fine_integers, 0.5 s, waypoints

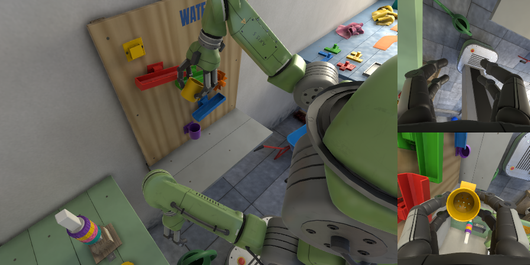R 531 62 1153, 22 25 -94, -95 -18 -27, 40, tips 19 -29 146, 18 28 146, -18 28 146, -18 -28 146. L 308 304 847, -16 -8 -98, 33 -94 2, 60, tips 19 38 146, 18 -38 146, -18 -38 146, -18 38 147. Base. Camera 101 379 1559, 52 -39 -76, -65 -76 -5
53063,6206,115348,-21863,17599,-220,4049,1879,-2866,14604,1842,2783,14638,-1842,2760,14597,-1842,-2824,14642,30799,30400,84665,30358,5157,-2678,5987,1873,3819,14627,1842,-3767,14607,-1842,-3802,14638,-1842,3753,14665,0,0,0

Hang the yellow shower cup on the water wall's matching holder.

56218,12504,124130,-26881,9166,-3089,2557,1866,-2054,14387,1842,1400,14327,-1842,1499,14275,-1842,-1472,14311,30797,30431,84658,30356,5159,-2674,6032,1873,3754,14629,1842,-3798,14611,-1842,-3832,14642,-1842,3733,14670,-9,-8,0
